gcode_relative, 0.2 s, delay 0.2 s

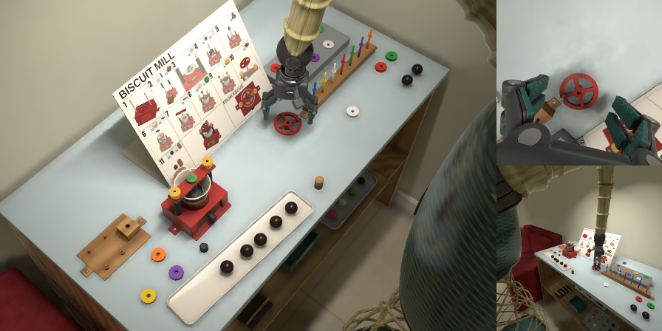R 634 -315 856, 0 1 -100, 87 49 1, 103. Base. Camera 146 552 2062, 33 -46 -83, -81 -58 0

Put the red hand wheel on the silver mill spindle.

G91 G1 X0.8 Y1.4 Z-0.1 A-0.1 B0.0 C0.0 S103.3
